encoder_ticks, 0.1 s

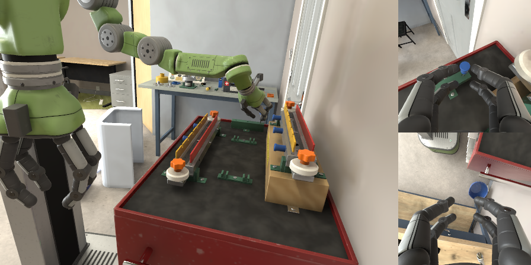R joints 49 -14 90 38 117 152 59, 358 -519 1100, -1 0 -100, 99 14 0, 35, tips 19 -26 147, 18 26 147, -18 25 147, -18 -25 147. L joints -18 29 38 23 110 91 -42, 721 162 1038, 44 55 -71, 78 -62 0, 23, tips 19 19 147, 18 -19 147, -18 -20 147, -18 19 147. Torso joints 843. Base. Camera 583 -791 1315, -9 92 -37, 99 12 5
2608,1883,3077,2483,3374,3776,2722,35,19,-26,147,18,26,147,-18,25,147,-18,-25,147,1841,2380,2480,2314,3299,3084,1571,23,19,19,147,18,-19,147,-18,-20,147,-18,19,147,843,0,0,2048

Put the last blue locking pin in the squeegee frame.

2608,1883,3077,2482,3374,3776,2722,36,19,-26,147,18,26,147,-18,25,147,-18,-26,147,1842,2386,2473,2312,3301,3079,1575,14,19,14,147,18,-14,147,-18,-15,147,-18,13,147,843,0,0,2048
